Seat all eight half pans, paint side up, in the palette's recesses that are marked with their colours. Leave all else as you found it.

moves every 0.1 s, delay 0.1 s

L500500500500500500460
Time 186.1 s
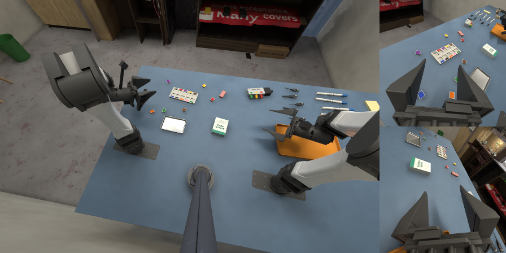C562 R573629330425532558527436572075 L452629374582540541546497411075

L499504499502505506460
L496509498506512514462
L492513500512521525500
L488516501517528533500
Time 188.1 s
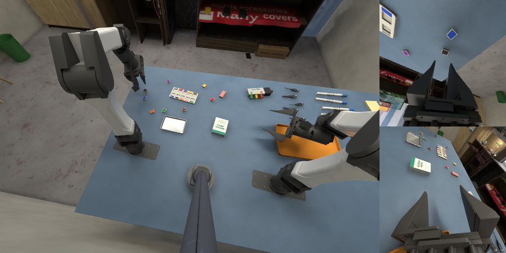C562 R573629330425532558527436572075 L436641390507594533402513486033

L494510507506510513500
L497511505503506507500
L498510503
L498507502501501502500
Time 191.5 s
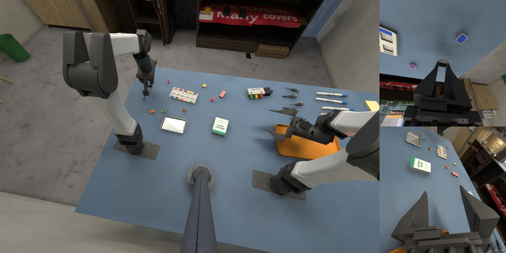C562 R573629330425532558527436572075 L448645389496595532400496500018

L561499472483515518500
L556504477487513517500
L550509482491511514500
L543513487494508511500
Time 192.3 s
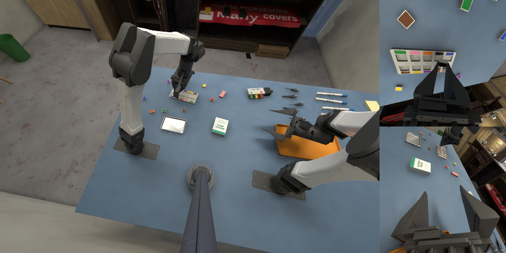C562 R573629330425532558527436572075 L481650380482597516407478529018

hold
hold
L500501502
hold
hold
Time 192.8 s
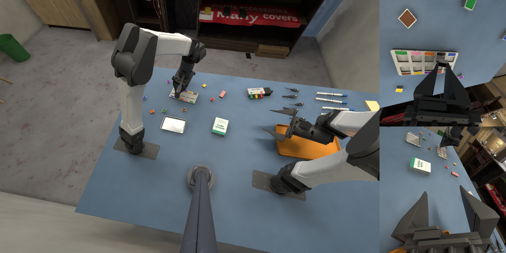C562 R573629330425532558527436572075 L482651381482597517407478529018

L502503500500500499500
L504505499500500498500
L504508498
L504508498499500498500
L505506499
L506504501499500499500
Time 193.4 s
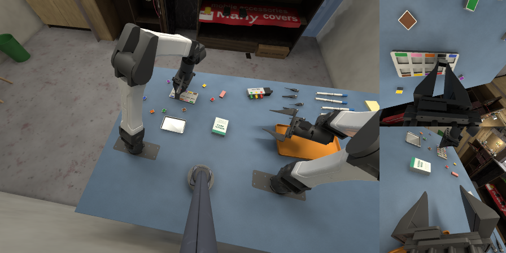C562 R573629330425532558527436572075 L482652380483597516407479529018

L506502502
L507501504500499499500
L508501506503500495500
L510502509506501491500
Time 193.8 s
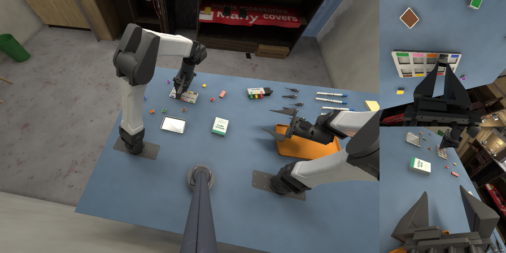C562 R573629330425532558527436572075 L483653381483597516407479530018

L511502510510502484500
L512500511513503479500
L511499509514503477500
L509499507514503477500
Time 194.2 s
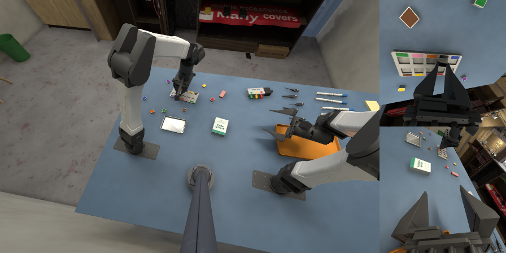C562 R573629330425532558527436572075 L483653381491597521405485529018

L506499504512502480500
L503499502509502484500
L501499500
L500500499502501495500
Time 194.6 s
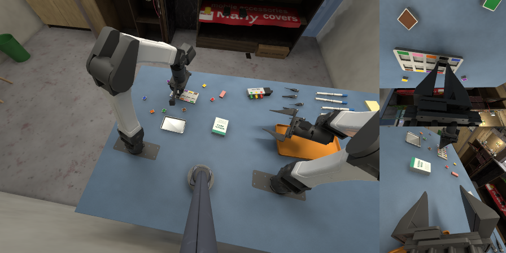C562 R573629330425532558527436572075 L483653381508594532404499528018

L500500499
hold
hold
L500500499500501500505
hold
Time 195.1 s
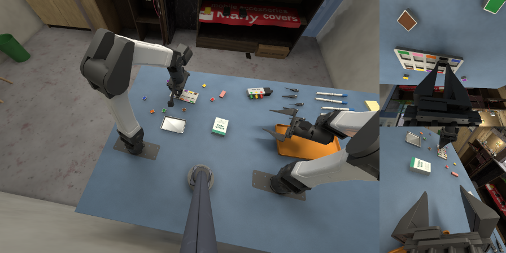C562 R573629330425532558527436572075 L482653381512593534404502528018

hold
hold
L500494495499504500500
L499483486497510501500
L503477476497522501500
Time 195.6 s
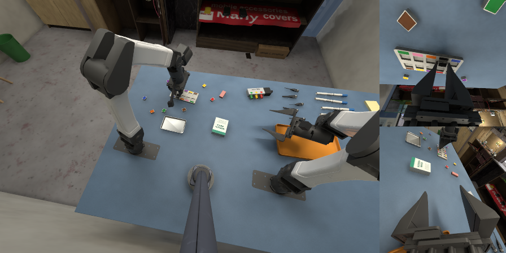C562 R573629330425532558527436572075 L483653381512593534404502529023

L510476466500538500500
L516483459501549498500
L518492456502554497500
L518498459503551497507
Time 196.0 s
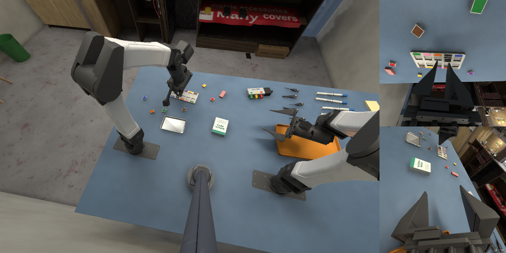C562 R573629330425532558527436572075 L485646374521593531414502551023

L518502463503544497500
L516505471503533497500
L513507479502522497500
L509507486
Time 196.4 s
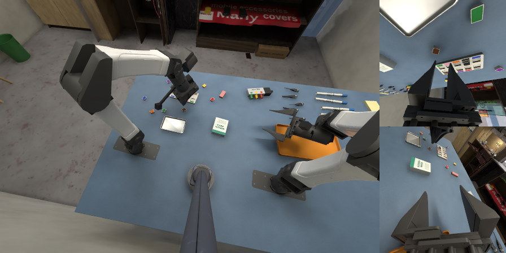C562 R573629330425532558527436572075 L489646362534592520444502583030

L505505492501506498500
L503503497501503499500
hold
hold
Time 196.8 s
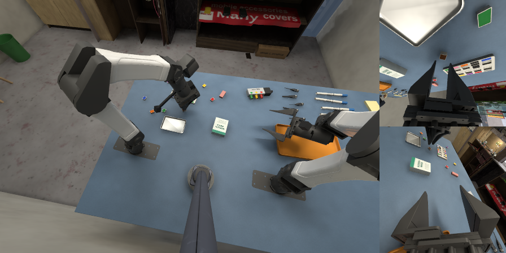C562 R573629330425532558527436572075 L491648358536592517452502588030

hold
L503504503501501499500
L505509504501502498500
L505513504
L505513503
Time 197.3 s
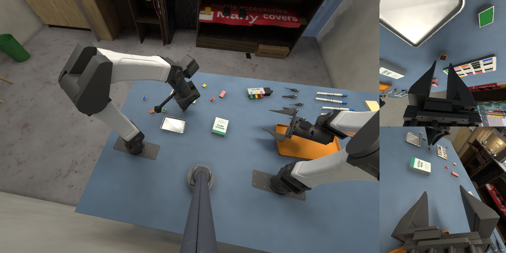C562 R573629330425532558527436572075 L491650358536592517452502588030

L504510501501502499500
L503508500500501499500
hold
hold
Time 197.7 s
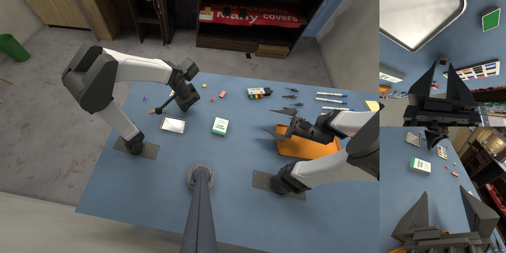C562 R573629330425532558527436572075 L491653358536592517453502588030

hold
L502501500500501499483
hold
hold
